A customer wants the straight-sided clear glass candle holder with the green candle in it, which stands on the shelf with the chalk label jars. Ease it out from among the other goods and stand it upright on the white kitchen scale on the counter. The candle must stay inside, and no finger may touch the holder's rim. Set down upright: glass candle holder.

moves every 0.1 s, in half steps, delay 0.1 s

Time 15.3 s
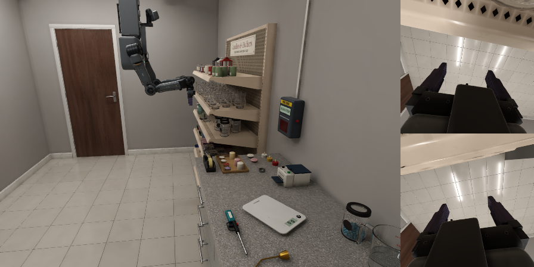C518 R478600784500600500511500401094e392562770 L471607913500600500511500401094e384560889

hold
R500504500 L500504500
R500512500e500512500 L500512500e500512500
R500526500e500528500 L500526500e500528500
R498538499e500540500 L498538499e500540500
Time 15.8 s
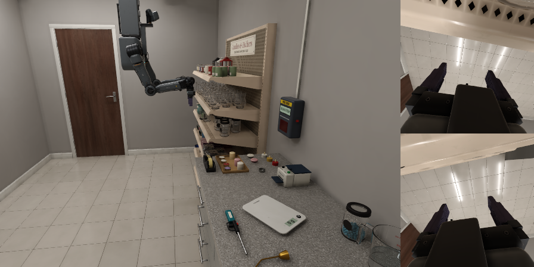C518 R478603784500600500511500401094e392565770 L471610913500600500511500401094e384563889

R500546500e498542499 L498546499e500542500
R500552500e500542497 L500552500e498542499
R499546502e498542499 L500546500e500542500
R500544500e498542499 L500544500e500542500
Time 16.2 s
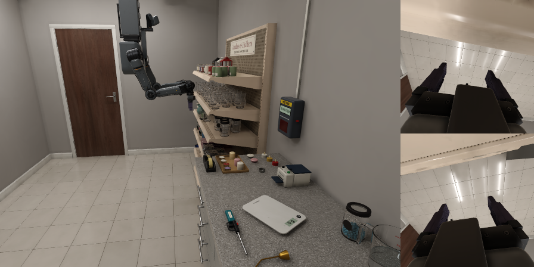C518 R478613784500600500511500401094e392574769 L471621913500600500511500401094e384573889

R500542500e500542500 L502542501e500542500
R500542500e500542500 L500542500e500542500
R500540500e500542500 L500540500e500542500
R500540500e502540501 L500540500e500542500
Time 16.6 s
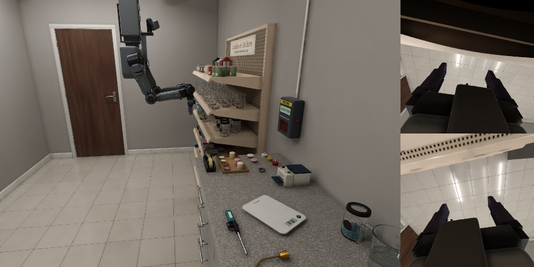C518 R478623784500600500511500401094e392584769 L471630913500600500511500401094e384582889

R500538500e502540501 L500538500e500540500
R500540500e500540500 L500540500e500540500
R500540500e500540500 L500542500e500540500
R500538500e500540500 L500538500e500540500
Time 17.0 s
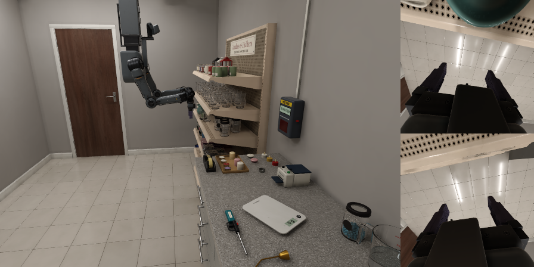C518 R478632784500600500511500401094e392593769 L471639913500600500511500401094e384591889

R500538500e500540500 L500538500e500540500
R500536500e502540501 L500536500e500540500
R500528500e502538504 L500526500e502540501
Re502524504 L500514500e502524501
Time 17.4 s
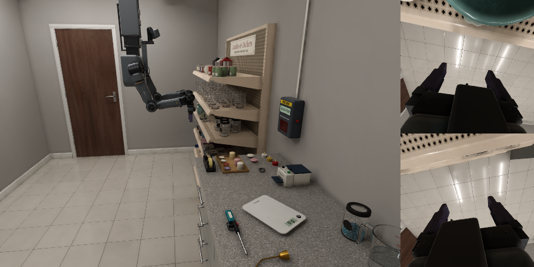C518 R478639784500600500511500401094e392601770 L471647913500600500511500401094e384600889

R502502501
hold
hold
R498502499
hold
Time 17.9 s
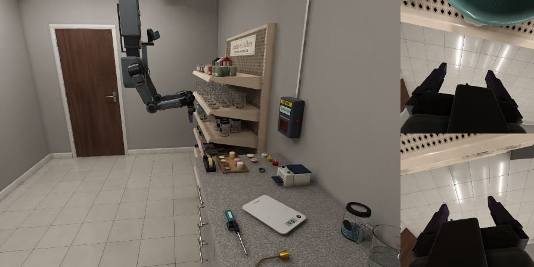C518 R478639784500600500511500401094e392602770 L471647913500600500511500401094e384600889

hold
hold
Le502500491
hold
hold
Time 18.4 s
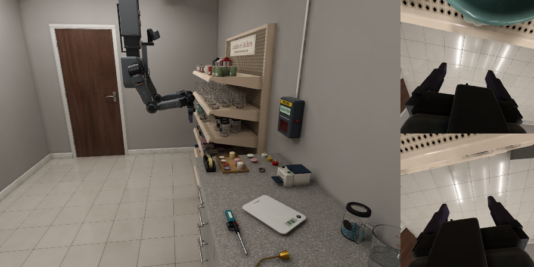C518 R478639784500600500511500401094e392602770 L471647913500600500511500401094e385600888

Le509496492
hold
Le514494493
hold
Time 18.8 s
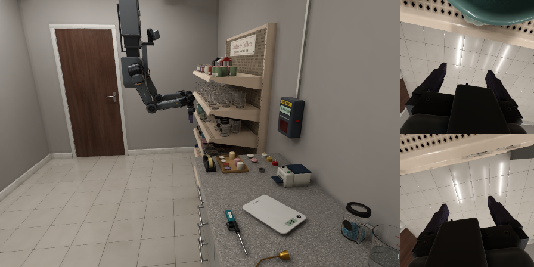C518 R478639784500600500511500401094e392602770 L471647913500600500511500401094e387600887

L501498498e514494496
L502498491500502494500e505498491
L504498483499506489500
L505500470497508482500
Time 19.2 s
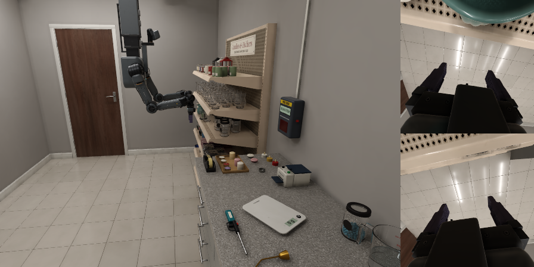C518 R478639784500600500511500401094e392602770 L472647911504600500509499400094e387600885

L507498461495510475500
L506496456495512472500
L509494450496514471500
L512494449496514468500
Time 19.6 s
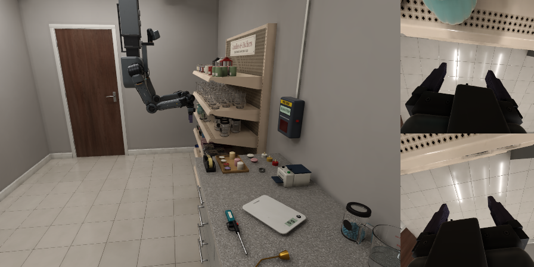C518 R478639784500600500511500401094e392602770 L473646902524597495500495400094e378603878

L512494449496514468500
L513492451496514468500
L516492451496514468500
L519492450494514466500
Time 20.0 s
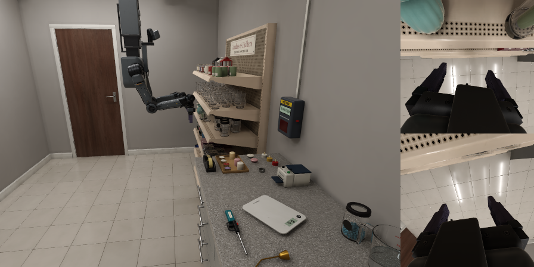C518 R478639784500600500511500401094e392602770 L476644891546588489488494401094e367606877

L522492450494514466500e456508523
L523490449496514468500e462506526
L523490451496514468500
L526490451493514468500
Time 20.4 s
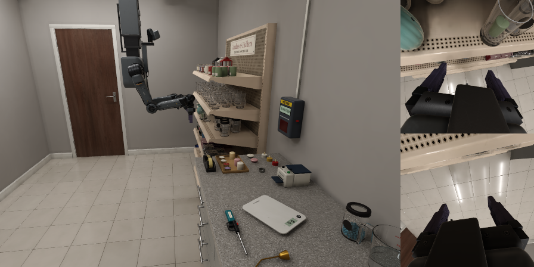C518 R478639784500600500511500401094e392602770 L481642880565573480476495403094e359608881

L526490451495514469500
L526490454496512471500
L521492460496510473500
L515494470497508479500
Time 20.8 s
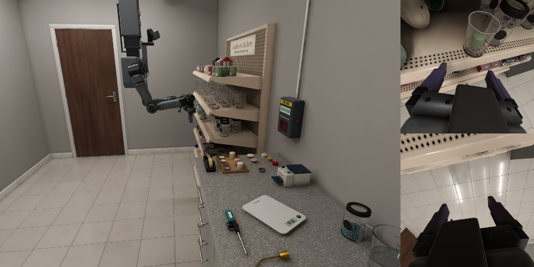C518 R478639784500600500511500401094e392602770 L486640869577557471466498406094e356608880

L511496481499506486500
L506496490
hold
hold
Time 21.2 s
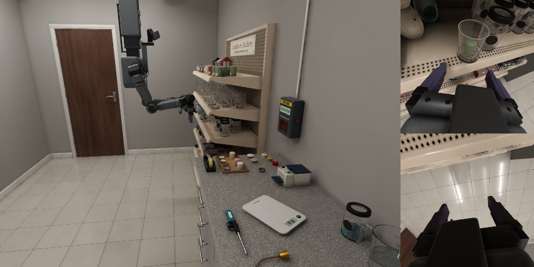C518 R478639784500600500511500401094e392602770 L488639867580552469463500407094e356608880

hold
L516502493498500499500
L534504485
L552506476
L560506475
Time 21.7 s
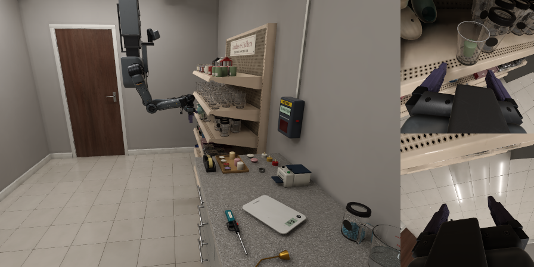C518 R478639784500600500511500401094e392602770 L493640864580551468463500407094e362607879

L559506477
L554504480
L547504479
L542504481
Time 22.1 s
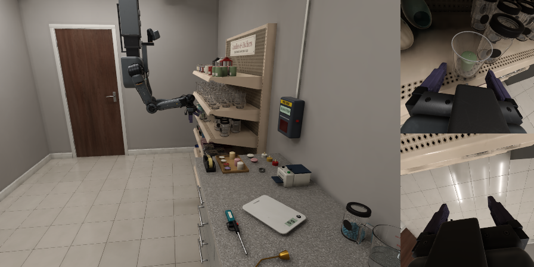C518 R478639784500600500511500401094e392602770 L506641859580551468463500407094e374605878

L536504486
L530502489
L518502494
hold
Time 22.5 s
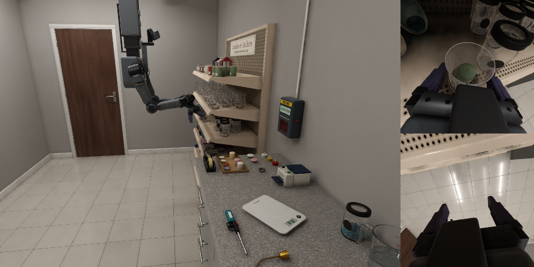C518 R478639784500600500511500401094e392602770 L513642856580551468463500407094e381603877

hold
L498500499500502500472
hold
L502500501500500500500
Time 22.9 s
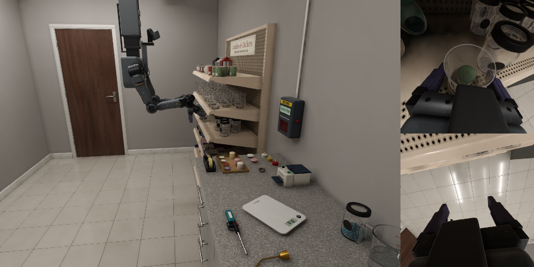C518 R478639784500600500511500401094e392602770 L513642856580551468462500407094e381603877

hold
hold
hold
hold
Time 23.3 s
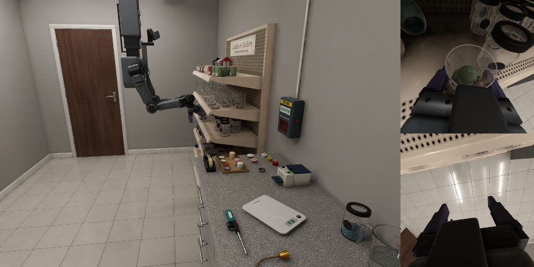C518 R478639784500600500511500401094e392602770 L513642856580551468463500407079e381602877

hold
L498490499
L498480499
L503472500
L503474500
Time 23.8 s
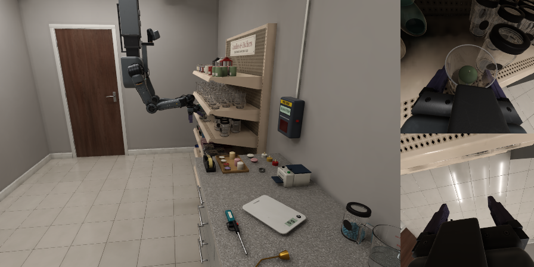C518 R478640784500600500511500401094e392602770 L513639856579552468463500407079e381603877

L502482501
hold
hold
L500498500
L497498500
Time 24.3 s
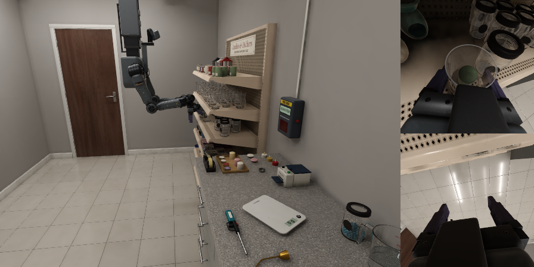C518 R478639784500600500511500401094e392602770 L513637856580551468463500407079e381603877

L483496501
L466494503
L444494504
L427490506e427518490
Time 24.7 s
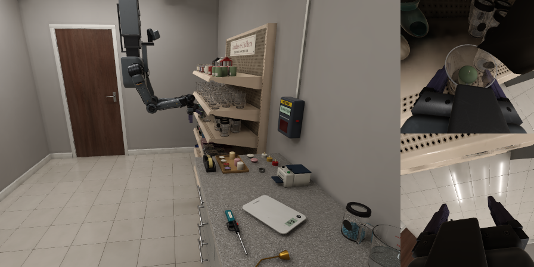C518 R478639784500600500511500401094e392602770 L506636857579551468463500407079e373605877

L417484508
L415476507
L423468508
L432462505
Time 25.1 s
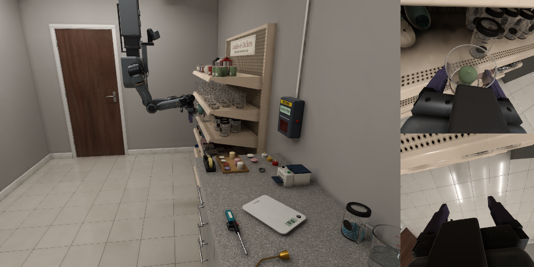C518 R478640784500600500511500401094e392602770 L488631858580551468463500407079e356608875

L449466504
L466476503
L485488503
hold
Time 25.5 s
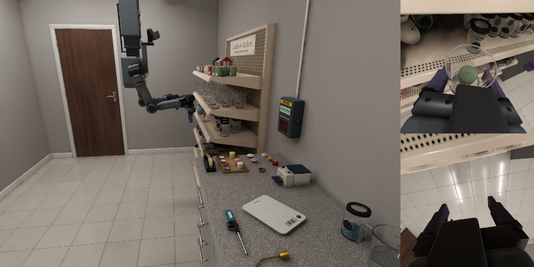C518 R478640784500600500511500401094e392602770 L479626859579552468463500407079e348608876

hold
hold
hold
B500496496
B500488488
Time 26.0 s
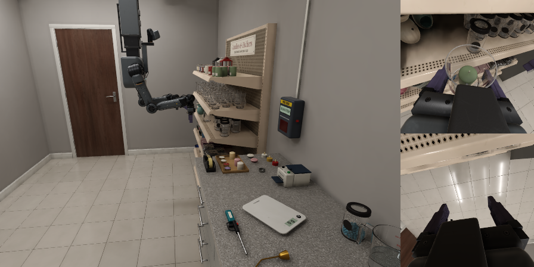C518 R478640784500600500511500401094e392602769 L480626859579551468462500407079e348608875

B500479480
L501498493 B499470472
B498463465
B498456458
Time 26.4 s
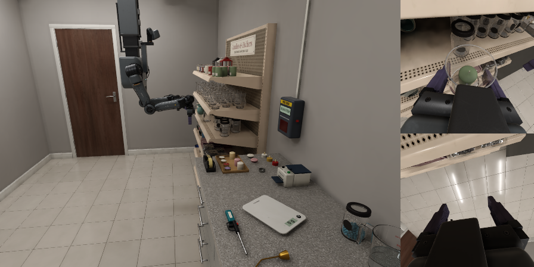C518 R475639761500600500503500400094e388602754 L483626835576551461455500411079e354608863

B498449452
B497444447
B497440442
B496436438
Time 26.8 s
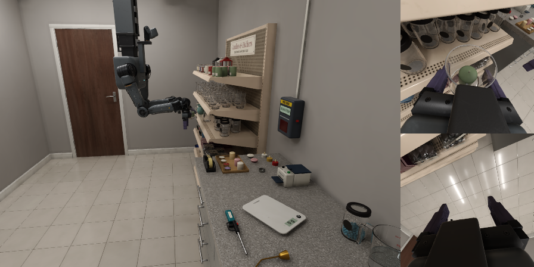C518 R466639717500600500486500401094e379602724 L485626789569551449441500419079e362608837

B496433436
B495431434
B495431434
B495432434
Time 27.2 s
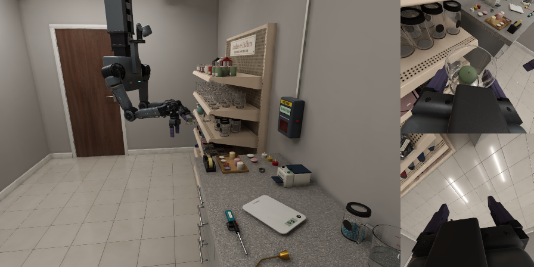C518 R443639665500600500467500406094e360602689 L477626731558551436426500433079e366608803

B496433436
B496436438
B497439442
B497444446
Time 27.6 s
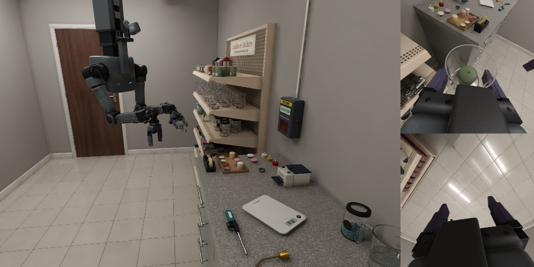C518 R413639620500600500449500414094e336602661 L459626679545551427415500448079e364608771

B497450452
B498456458
B499463465
B499471472
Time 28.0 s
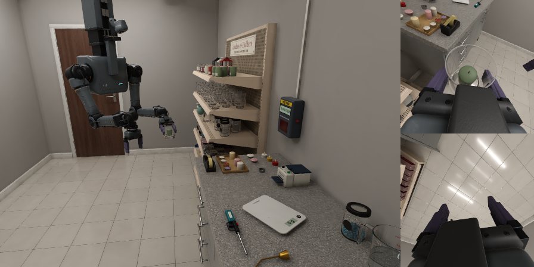C518 R387639594500600500439500421094e316602644 L440626646534551421409500460079e358608750

B499479479
B500488487
B501495496
B503498500
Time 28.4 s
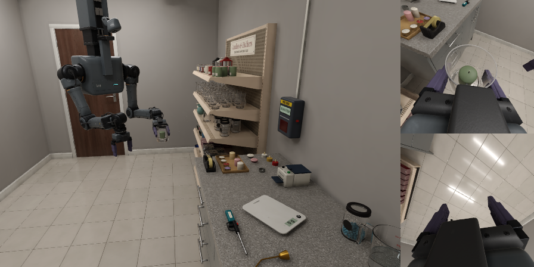C518 R378639586500600500435500424094e309602639 L434626636531551420407500464079e356608743

B508496501
B514493500
B520490500
B525487500
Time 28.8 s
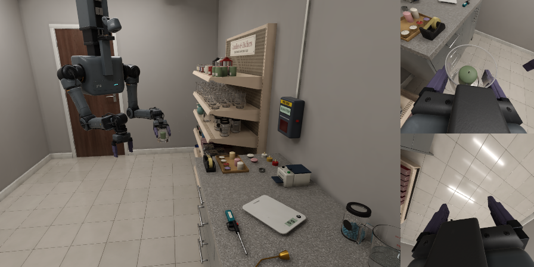C518 R381640581500600500435500424094e311602633 L436626631531551420407500464079e358608738

B529484500
B534482500
B539480500
B543477500
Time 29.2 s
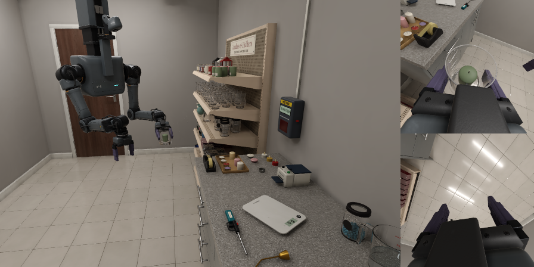C518 R387640565500600500435500424094e318602618 L443626616531551420407500464079e365608722

B547475499
B550474499
B554473500
B556471501
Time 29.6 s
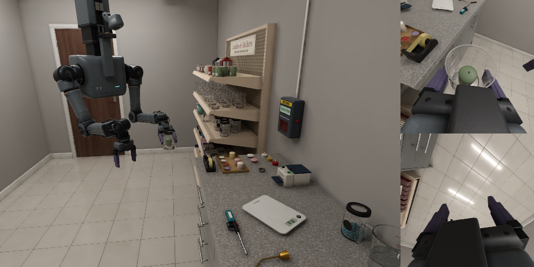C518 R396640542500600500435500424094e327602595 L452626592531551420407500464079e374608699

B559469500
B561468500
B563467500
B564467500
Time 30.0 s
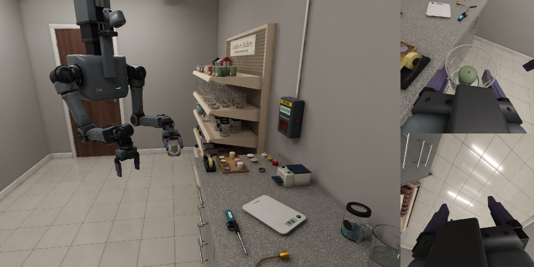C518 R408640514500600500435500424094e338602567 L463626564531551420407500464079e385608671

B564467500
B564467500
B563467500
B563467500
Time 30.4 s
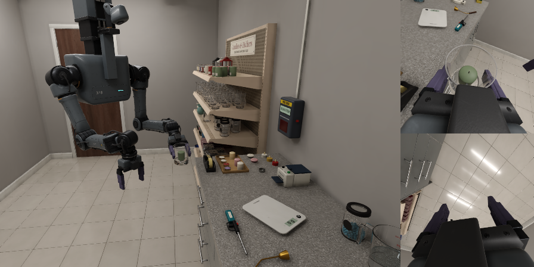C518 R420639485500600500435500424094e350602537 L475626534531551420407500464079e397608641

B562468500
B560469500
B558470500
B556471500
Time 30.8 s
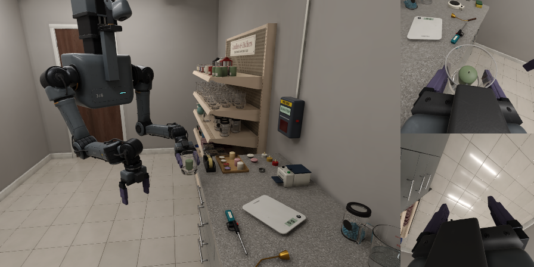C518 R431639457500600500435500424094e362602509 L487626507531551420407500464079e409608614

B553472500
B549474500
B545476500
B541479500
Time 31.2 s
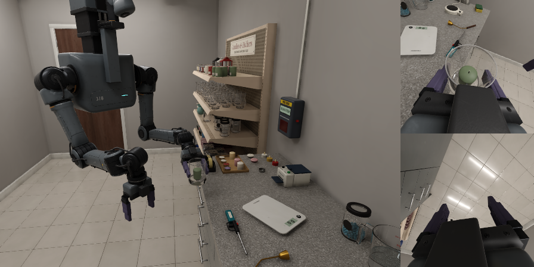C518 R441639433500600500435500424094e371602486 L496626483531551420407500464079e418608590

B536480500
B529479499
B522480500
B517483500
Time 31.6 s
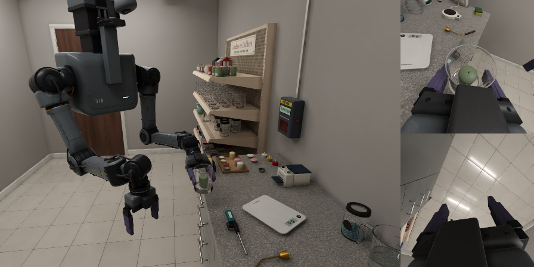C518 R445639417500600500435500424094e376602471 L500626467531551420407500464079e423608575

B513487500
B509491500
B505495500
hold
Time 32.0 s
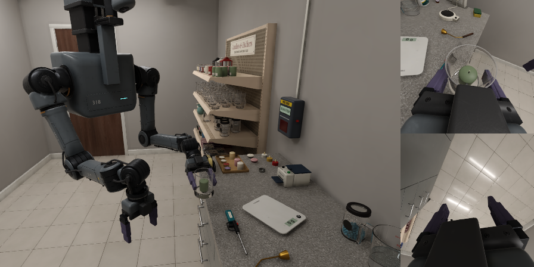C518 R445639411500600500435500424094e376602464 L501626461531551420407500464079e423608569

hold
L517500504500496500500
L537500506500492500500
L560500507500490500500
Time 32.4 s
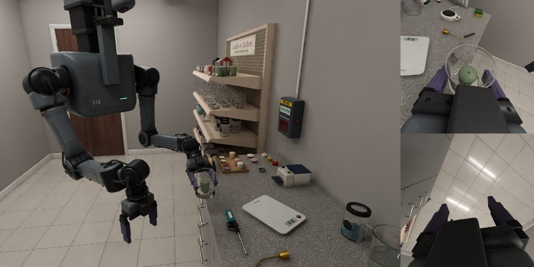C518 R445640412500600500435500424094e376602465 L505626462533551421408500461079e425608568

L577502511500486500500
L595500515500482500500
L605502516500478500500
L609502517500478500500
